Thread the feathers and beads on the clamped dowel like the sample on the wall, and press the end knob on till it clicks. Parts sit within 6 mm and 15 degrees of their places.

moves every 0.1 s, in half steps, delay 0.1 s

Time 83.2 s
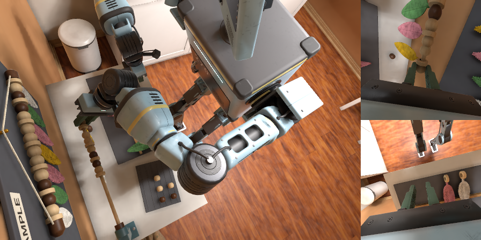C565 R501704379516598507542500409026e464635445 L460672314442577472431436467023e543622271

hold
hold
L500500500
hold
L502500498
L504500491
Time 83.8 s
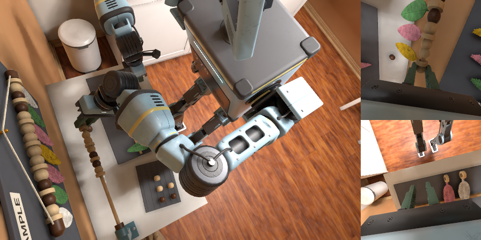C565 R501704379516598507542500409026e464635445 L461672313442577472431436467023e544623270

L507500484
L507500484
L506500489500500500513
hold
hold
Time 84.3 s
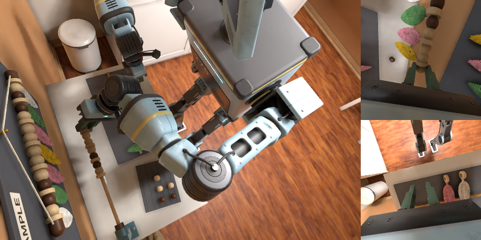C565 R501704379516598507542500409026e464635445 L462672310442577472431436467029e546623268

hold
R502502498 L502498500
R506504491 L509490502
R512506481 L520482508502500500500
R521510465 L544478513503500495500e514476491
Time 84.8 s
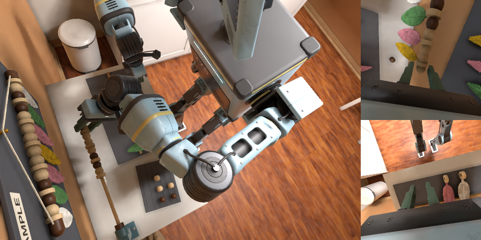C565 R502704378516598507542500409026e463635443 L463671310442577472431436467036e546622267

R530516449 L570482514504500491500e524474480
R535522442 L591502505507502484500e532488469
R535528442 L602526491510502478500e543502454
R527530453 L594548472511504473500
R520528467 L583560458511506473500
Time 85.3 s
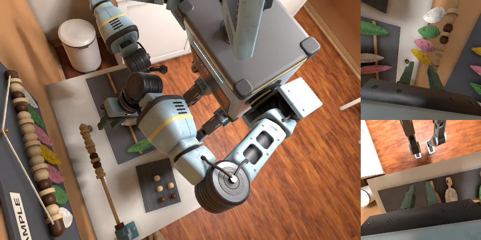C565 R509710365516599507542500409026e461638425 L483671311450584477424445465036e554618260

R512524481 L575570451512508471500
R506514491 L570570446512508471500
R501506496 L566570445510506471500
L566570445511506473500
L566568445511508473500
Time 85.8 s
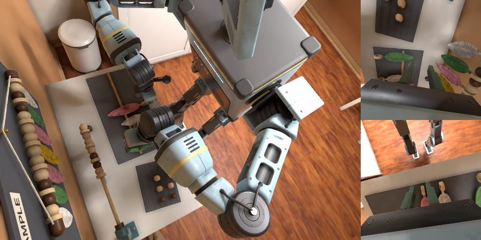C565 R512715359515599507542500409026e462642417 L503689297473596488411471466036e569628246

L568570445511508473500e557528471
L563566448509508476500
L556560453508506478500
L545554462506504482500
L533546473504502491500
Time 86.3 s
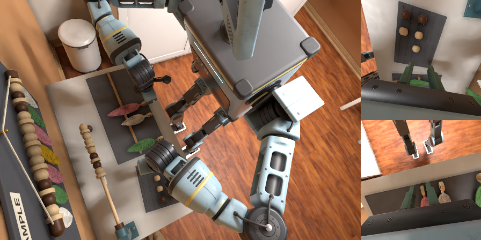C565 R512715359515599507542500409026e462642418 L520707283495600499404495471036e584637239

L521534483501500496500
L510520492
L503510497
hold
L500500500
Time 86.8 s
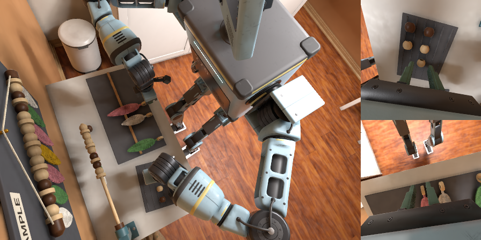C565 R512715359515599507542500409026e462642418 L525715278500600500404500472036e588641237

hold
R500502500
R500512500
R502524500
R502532498
R500532498
R500526500500500498500
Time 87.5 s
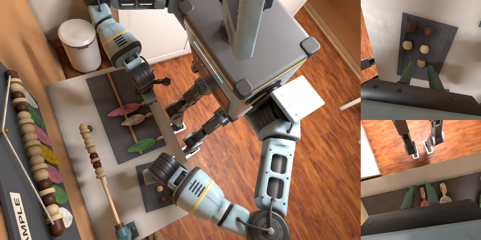C565 R512719359515599507542500409026e462645417 L525715278500600500404500472036e588641237

R500520500
R498512500500500500500
R500506500500500500474
L500510498
L500520498500502500500
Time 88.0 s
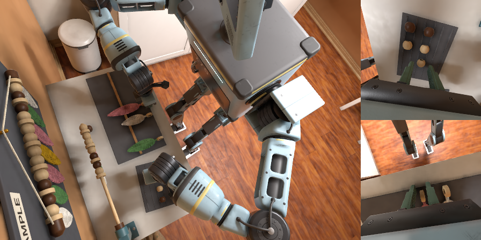C565 R512724359516598507542500409019e462648417 L525715278500600500404500472036e588641237

L500526500
L500526500
L502522500
L500514500
L500508500
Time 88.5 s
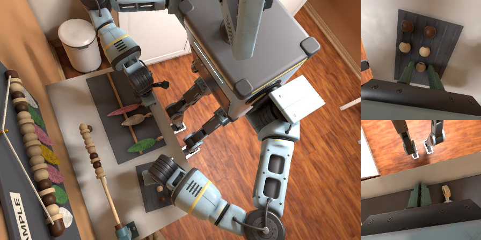C565 R512724359516598507542500409005e462648417 L525721278500600500404500473036e587644238

R500498500 L500504500500500500464
R500488500 L500502500
R498472500e498476500
R498450502500496500500
R497432505502488500500
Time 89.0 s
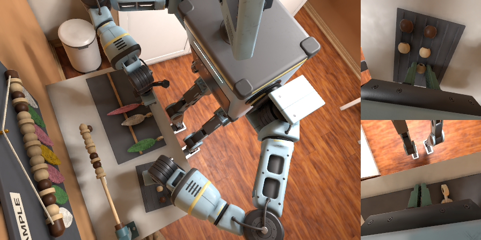C565 R512721359516598507542500409005e462646417 L525722278500600500404500473023e587645238

R493440514502466500500
R489458523502440500500
R482474530502420500500
R476484532502410500500e500478502 L500498500
R473488528502404500500e500478500 L500488500e498488500
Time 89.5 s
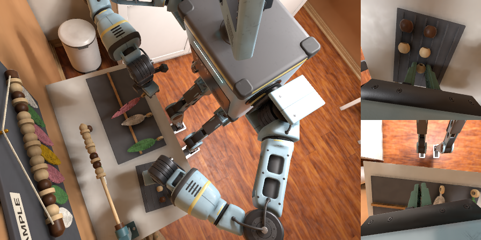C565 R510707364512598515575501434005e462637419 L525722278500600500404500473023e587644238

R470488525502404500500e501480504 L500472500
R463488520502404502500e502480502 L495446505498498502500
R452490512504404501500e500482508 L484430514499498504500
R442490504505404503500e501484512 L464430534496498511500
R431488494503404503500e503480514 L444438555492496518500
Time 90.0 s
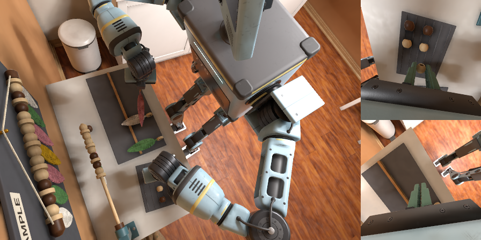C565 R500704370495597523598501519005e462632420 L524712279498600500404498472023e587639238

R426490487503404505500e502480518 L432446566490494522500
R422490482501402506500e502480528 L429448568491492524500
R422484480502404510500 L428448566491492524500
R418476479503406516500 L429450568491494526500
R417464483503416526500 L429450568489494527500
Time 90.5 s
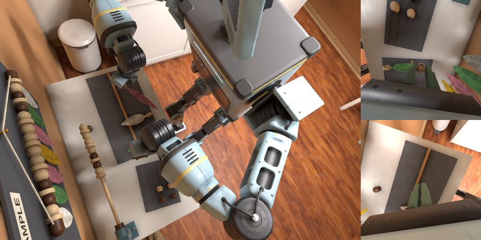C565 R480700367473596512545502589005e462626427 L506696297478597491408476467023e570631245

R416450489499426535500 L429448568489494525500
R423440494496440540500e512466559 L429448568491494524500
R430438499495454542500 L428448564491494524500e436472565
R439440501493462542500 L419450554491494524500e443468567
R445444501492466539500 L411456542491494524500
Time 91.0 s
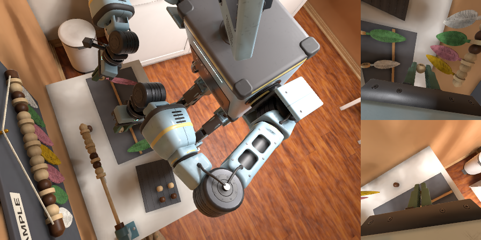C565 R458687364444582487483504598005e465619441 L487682315457588481419453465023e551625261

R455454501493472532500 L406468520492496520500
R463462500495478526500 L408474499493498516500
R475474499497486517500 L422482482494500511500
R485484499498492511500 L442490476496502509500
R494494499499496504500 L468496476
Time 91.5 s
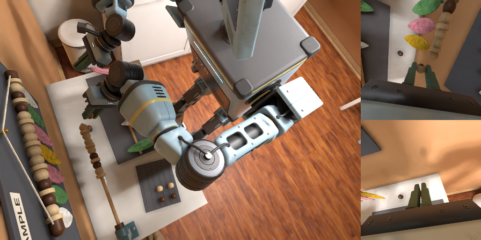C565 R447675365429563468459500591005e469619455 L463673320444579473429438466023e541622274

L488498480498500502500
L498500488
L501500496
hold
hold
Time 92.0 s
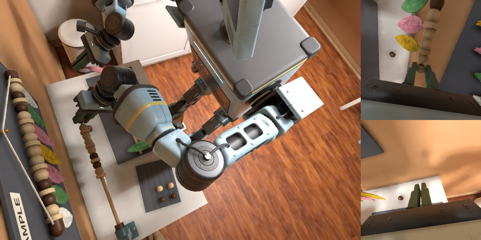C565 R446674365429562467457500590005e469620456 L459672316442577472430436467023e541623273

hold
L502500498
L503500493500500502500
L502500491
L505502493
L505502493
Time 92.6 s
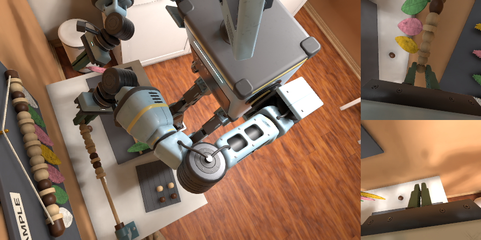C565 R446674365429562467457500590005e469620456 L460672315442576472431435467023e542623272

L504500491
L504500489
L504500491
L503500495
hold
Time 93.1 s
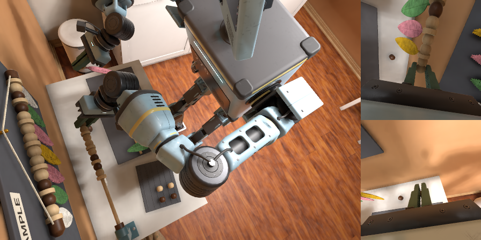C565 R446674365429562467457500590005e469620456 L461672312442576472431435467023e544623270

hold
L505500487
L513500475
L517500466
L517500464
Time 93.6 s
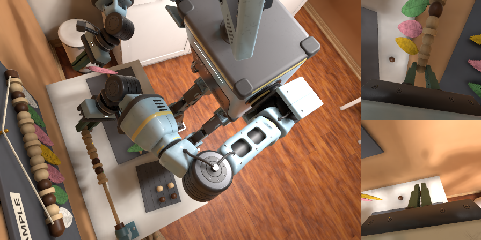C565 R446674365429562467457500590005e469620456 L463672309441576472431435467023e546623267

L512500471
L508500482502500498513
hold
L502500498500500500500
hold
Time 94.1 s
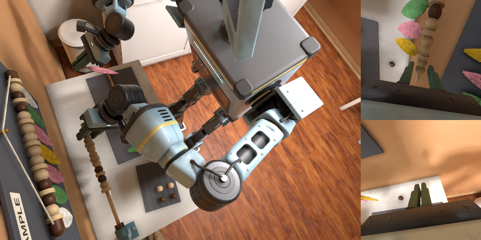C565 R446674365429562467457500590005e469620456 L465672303442577473431436467036e550623262

R500498498498500502500 L500500502
R502498489497500505500 L507490505
R505496474495500507500 L520480508
R508492449493500516500 L548478512503500495500
R509488427489500525500 L575484515506500489500e530476477
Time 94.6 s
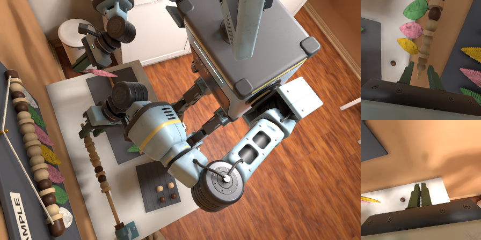C565 R446673361426557465457500590005e468620453 L468669305442577473430436467036e551621262

R513486409486500530500 L594504500506500482500e538484469
R515484405484500532500 L599526487510502478500e547502459
R514484403484500532500 L591546468511504475500e557520449
R516486404484500530500e509488369 L580558454511506473500e561532448
R517488408486500530500e530458361 L572566446511508473500e563534452
